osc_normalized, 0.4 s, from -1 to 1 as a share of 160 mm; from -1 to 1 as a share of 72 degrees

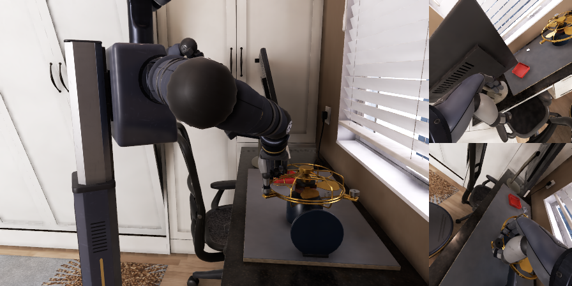R 332 -286 145, 0 0 -100, 57 82 0, 11, tips 16 29 124, 15 67 125, 7 43 74, -10 40 66, -21 40 59. L 421 239 360, -1 1 -100, -87 50 1, 56, tips 15 -11 124, 23 -83 125, 7 -82 125, -10 -40 66, -21 -39 60. Base. Camera -117 -932 454, 41 89 -23, 91 -42 -2

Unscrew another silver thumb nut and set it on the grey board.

[-0.001, -0.002, -0.007, -0.002, 0.000, 0.505, 1.00, 0.003, 0.125, -0.035, 0.014, -0.115, -0.035, 0.001, -0.002, -0.021, 0.000, 0.000, -0.027, 0.002, 0.000, -0.014, 0.000, 0.000, 0.000, 0.000, 0.000, 0.000, -0.17, 0.000, 0.000, 0.000, 0.000, 0.000, 0.000, 0.000, 0.000, 0.000, 0.000, 0.000, 0.000, 0.000, 0.000, 0.000, 0.000, 0.000, 0.000]
